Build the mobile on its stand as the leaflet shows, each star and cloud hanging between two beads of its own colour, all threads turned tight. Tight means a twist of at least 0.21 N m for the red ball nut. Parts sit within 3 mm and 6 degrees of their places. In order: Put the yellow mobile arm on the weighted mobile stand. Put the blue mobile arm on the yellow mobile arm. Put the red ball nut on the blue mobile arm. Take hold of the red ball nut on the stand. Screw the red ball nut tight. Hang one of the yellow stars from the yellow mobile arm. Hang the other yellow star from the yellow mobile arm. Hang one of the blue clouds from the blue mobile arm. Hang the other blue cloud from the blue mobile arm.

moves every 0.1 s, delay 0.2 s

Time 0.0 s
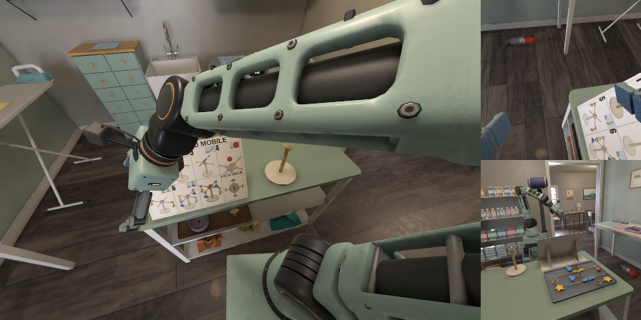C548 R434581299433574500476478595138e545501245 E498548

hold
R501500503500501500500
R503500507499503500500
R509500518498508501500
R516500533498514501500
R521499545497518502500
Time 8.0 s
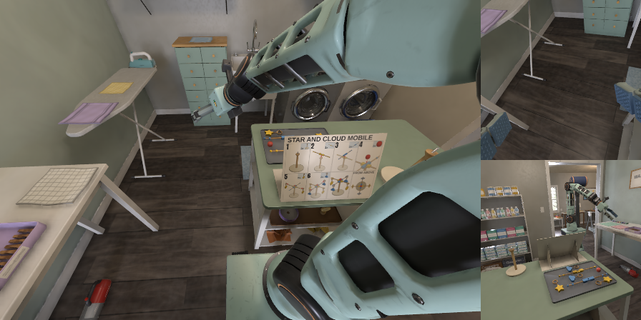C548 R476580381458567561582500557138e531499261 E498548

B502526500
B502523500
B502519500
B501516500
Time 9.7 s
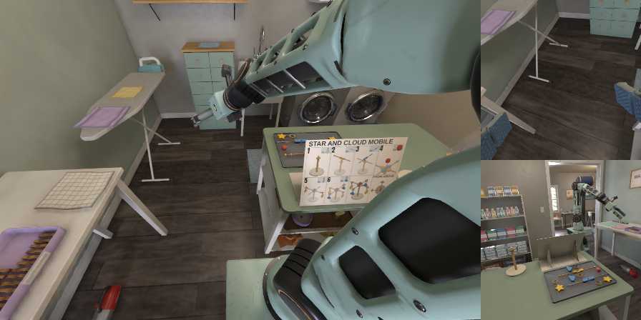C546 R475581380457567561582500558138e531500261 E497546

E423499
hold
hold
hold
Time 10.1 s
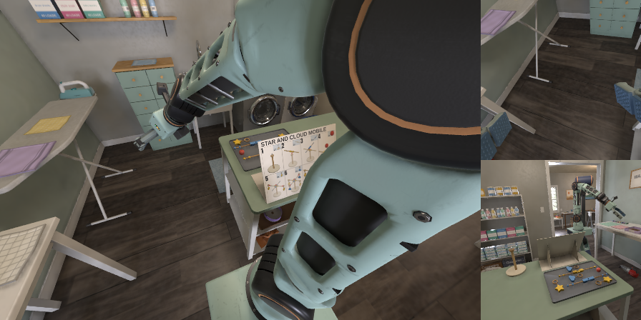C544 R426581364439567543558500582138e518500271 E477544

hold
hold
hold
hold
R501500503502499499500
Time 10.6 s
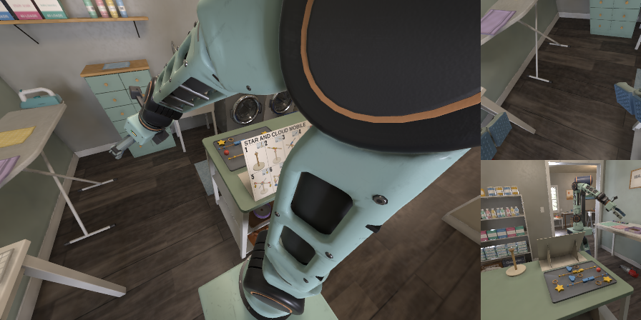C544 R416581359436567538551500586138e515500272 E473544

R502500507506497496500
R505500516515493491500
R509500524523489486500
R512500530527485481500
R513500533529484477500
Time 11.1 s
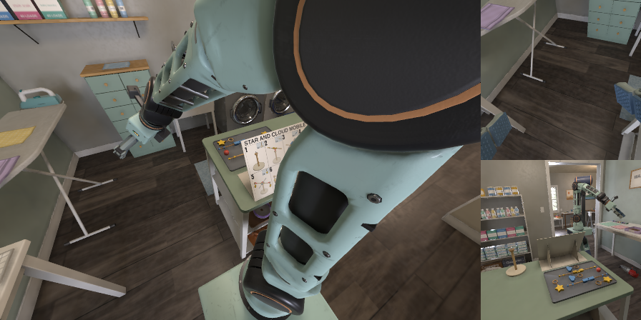C544 R417581362439567542546487588138e514500273 E473544

R514500534529484474500
R515501533527484472460
R517500533525485471460
R518501531523485470460
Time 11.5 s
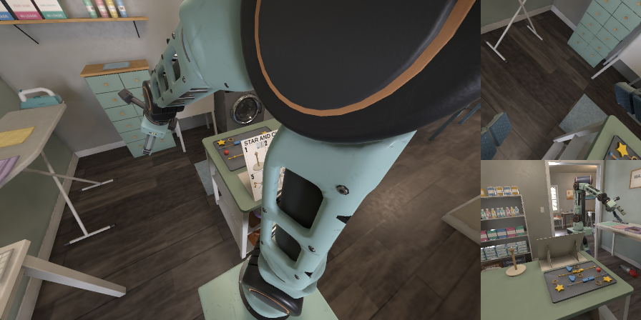C544 R424581377452566557506437578138e509501275 E473544

R518499531521484467460
R519500530519485466460
R520499529517485465460
R520499528515485464460
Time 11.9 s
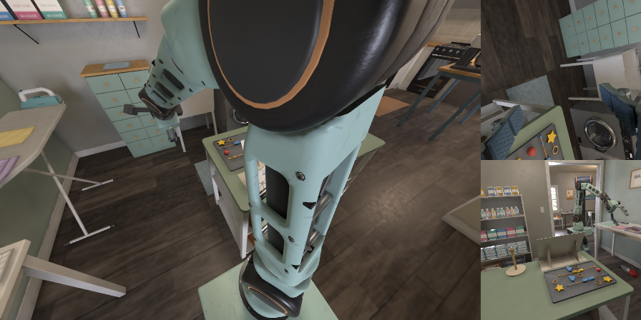C544 R431582388466566567462425555101e505501278 E473544

R521500527512485463470
R521501527510485462500
R522500525507485462500
R523500524504484461500
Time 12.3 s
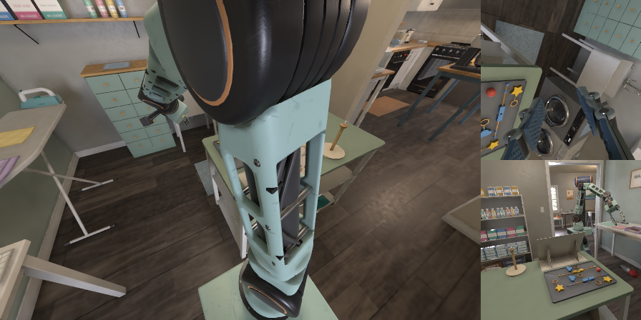C544 R441581402488565575413457523041e497503284 E473544

R524500523501485461500
R524500522499485461500
R525500522497484460500
R526501521494485462500
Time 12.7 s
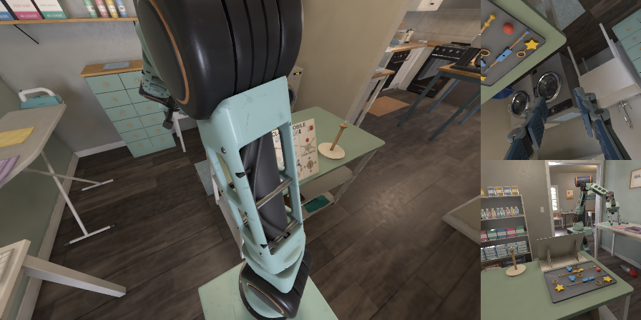C544 R450581410505565576400505503041e492505288 E473544

R527503520491485462500
R527508520489485462500
R527521519487485463500
R528535518484485464500
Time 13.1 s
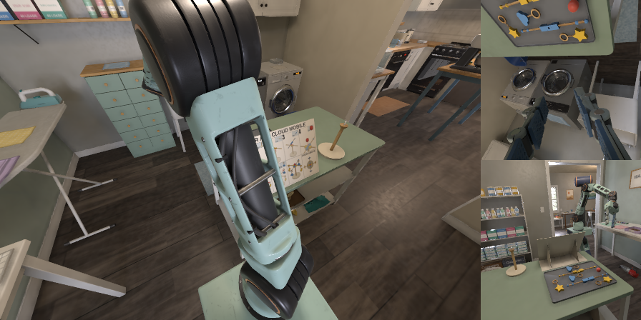C544 R462582419526564572422558477041e487509297 E473544

R531548518481484465500
R530554517479485467500
R531556515477485469500
R531556514475485470500
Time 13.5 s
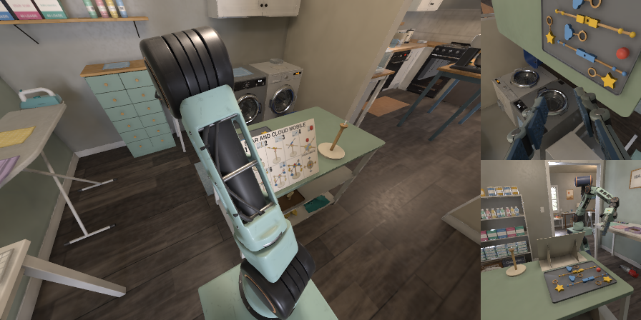C544 R477599428547564562475576440041e478521314 E473544

R533557513473485471500
R532556513472485474500
R533557512470485476500
R531556510471487480500
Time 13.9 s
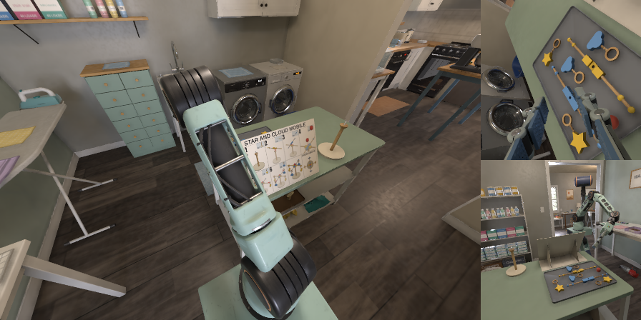C544 R489620432560563550514553416041e476533327 E473544

R523553507478490486500
R514545504487493492500
R506530501494496496500
R501515501
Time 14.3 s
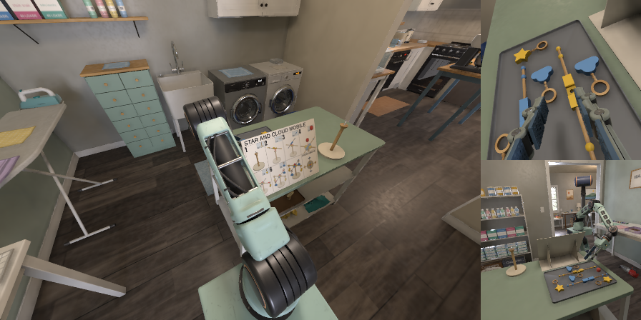C544 R502646437571562534541504409041e477556344 E473544

R499505500
hold
R500500500
hold
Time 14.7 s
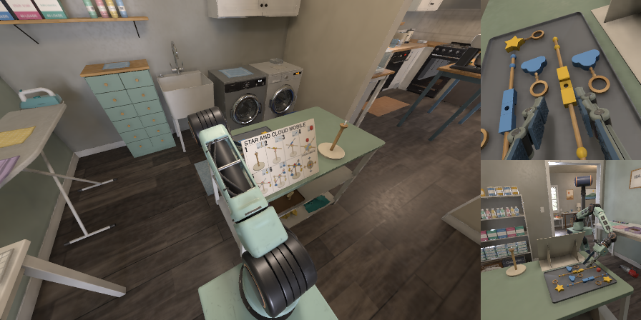C544 R503653437571561534543500409041e476559345 E473544

R501501500499500500500
R506505501
R512512501
R518518503
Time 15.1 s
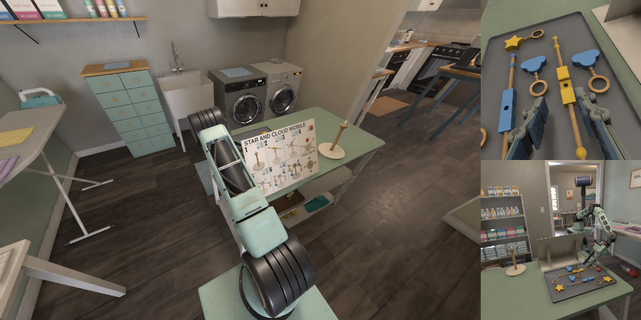C544 R504653437571562534543500410041e477559345 E473544

R519521504
R514516504
R507509502500500500500
R502503501
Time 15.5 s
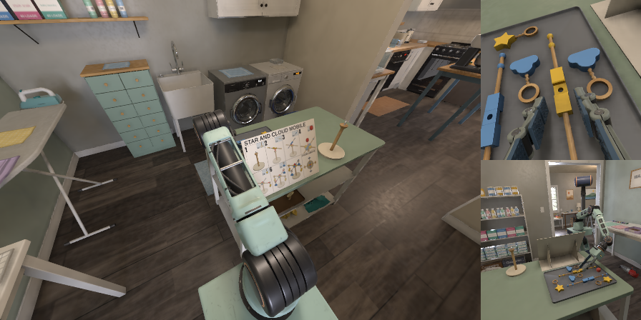C544 R511661438571562533542500409041e479564348 E473544

hold
hold
hold
R500500500500500500466
hold
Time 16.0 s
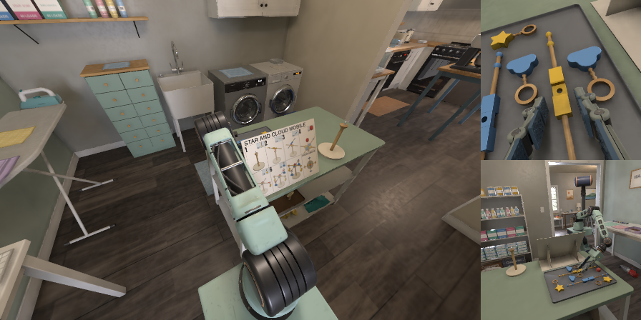C544 R512662438571562533542500409041e479564348 E473544

hold
hold
hold
hold
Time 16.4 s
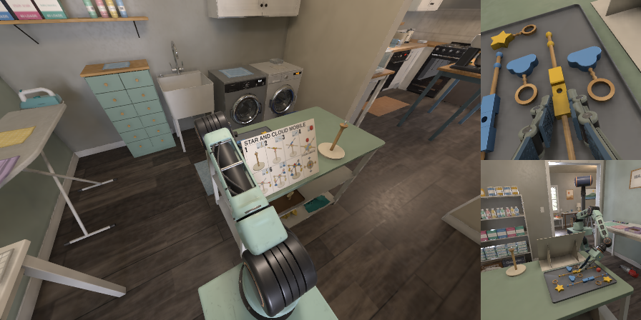C544 R512662438571562533542500409021e479564348 E473544

R500497500
R500493500
R502480501
R506463503500499500500
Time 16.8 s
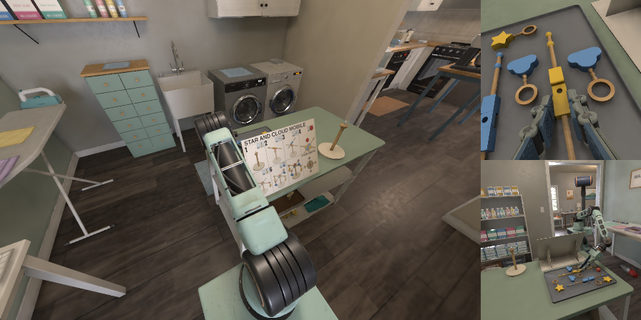C544 R512661438571562533542500409021e479563348 E473544

R518447508500497500500
R535440514500495500500
R549436519500493500500
R556435520500492500500
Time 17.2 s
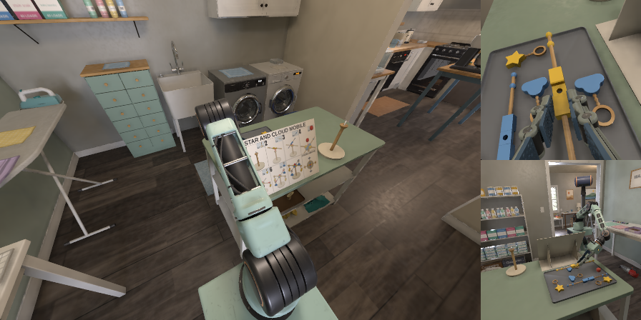C544 R520641441570562537547500412021e486549344 E473544

R559435518500491500500
R560435515500491500500
R559437510500491500500
R558438507501491499500
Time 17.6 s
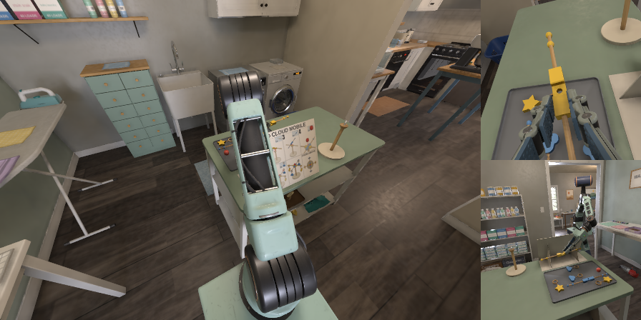C544 R545613448564562545558499418021e502532337 E473544

R559444504501491499500
R558459500501491500500
R558475497500491500500
R558488494500491500500
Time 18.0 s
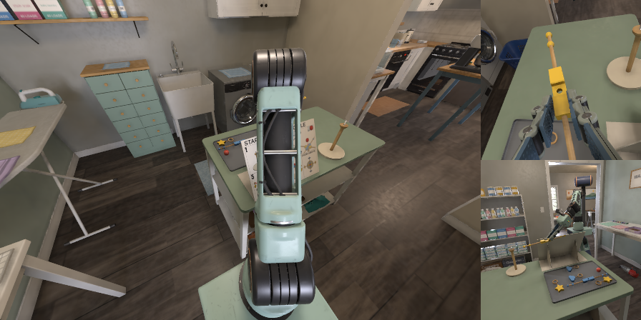C544 R570590449558562553568500427021e519522328 E473544

R559496490501490500500
R559499486501490500500
R558500482500491500500
R557501480500491500500
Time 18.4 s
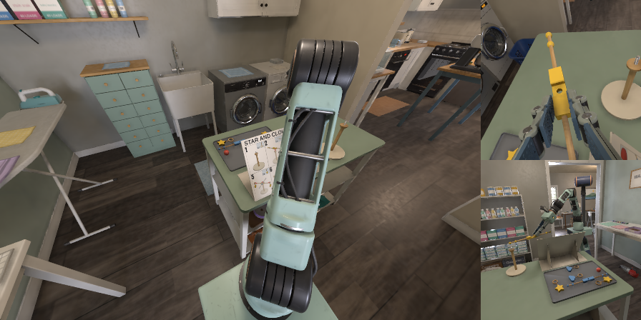C544 R596587444549562561578500437021e534520321 E473544

R556511477500491500500
R551528476500492500500
R540536480500494499500e543515484
R525532487501496500500e531513490
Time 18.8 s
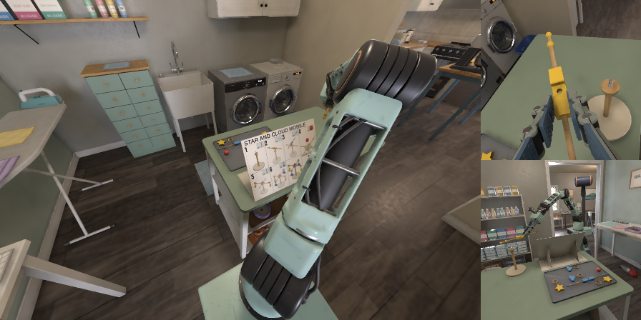C544 R618592434541563566585500448021e554522312 E473544

R511519493e515508496
R502507498e504503500
R500502500e500501501
R501500500499500500500e500500501
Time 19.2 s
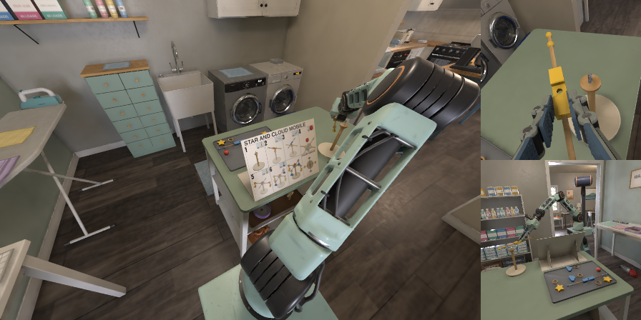C544 R625602430538562569587500451021e562525308 E473544

Re500500501
hold
hold
R504500501
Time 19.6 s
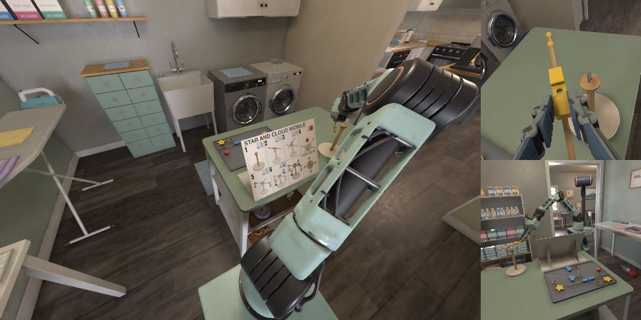C544 R625602429538563568587500451021e563526309 E473544

R510502501e510507499
R520504502e519514498
R528505503e525520498
R531506504501500499500e527524498
R530506504e525525499
